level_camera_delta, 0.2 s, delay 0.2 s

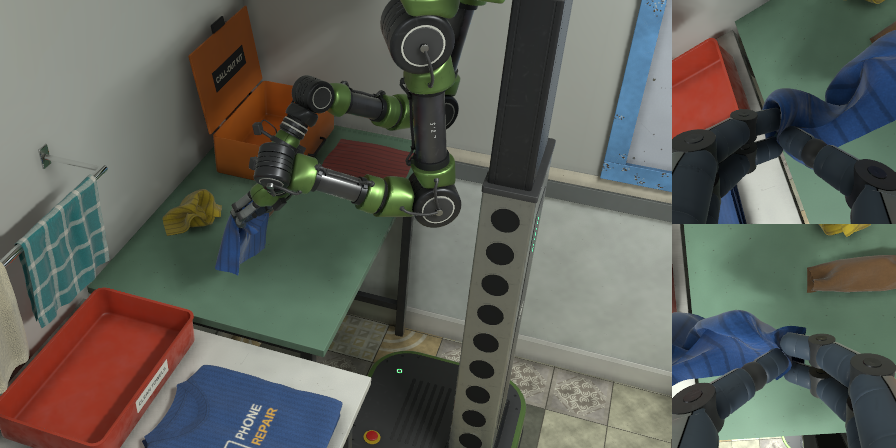R -146 1130 1651, -35 93 13, 34 0 94, 0, tips 0 -6 142, 12 6 144, -12 6 144. L -193 1141 1520, -57 80 21, 69 32 65, 0, tips 0 5 141, 12 -8 145, -12 -7 144. Base. Camera 1401, 1 60 80, 100 -1 0

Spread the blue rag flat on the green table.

R485504472500500500500t500517491i500486494m500486493 L485507473504497503500t500485492i500515493m500514493 B500500500
